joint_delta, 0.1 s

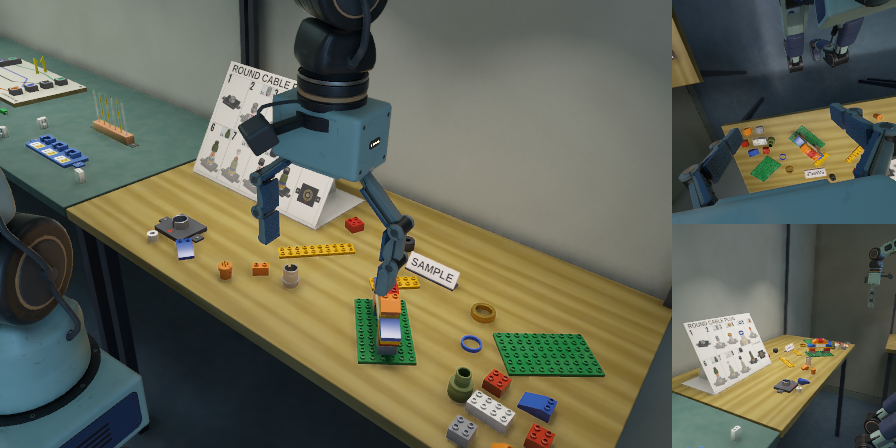R joints -23 -18 -59 119 -16 71 -30, 244 -241 315, 0 0 -100, 0 100 0, 138. Torso joints 334. Base. Camera -166 -509 661, 73 45 -52, 56 -83 6

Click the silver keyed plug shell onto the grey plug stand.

R499502499499501500500500 B539500500
